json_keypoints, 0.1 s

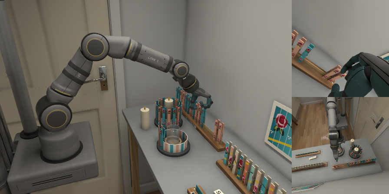R 621 -12 168, -1 -1 -100, 98 -19 -1, 17, tips 14 19 90, 14 60 91, 5 37 62. Base. Camera 155 -752 634, 27 86 -43, 95 -31 -2
{"arm": {"points": [622.5, -11.0, 288.5, 603.0, -8.5, 168.7, 639.0, -15.3, 168.3], "thumb": [14.2, 18.9, 90.0], "index": [13.9, 59.7, 91.4], "middle": [5.5, 36.6, 62.1]}, "base": [0.0, 0.0, 0.000]}

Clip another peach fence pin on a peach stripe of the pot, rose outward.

{"arm": {"points": [676.2, -33.6, 269.2, 657.8, -32.7, 149.2, 694.4, -34.8, 149.2], "thumb": [14.3, 19.1, 90.0], "index": [13.9, 59.5, 91.4], "middle": [5.5, 36.7, 61.5]}, "base": [-0.1, 0.1, 0.000]}
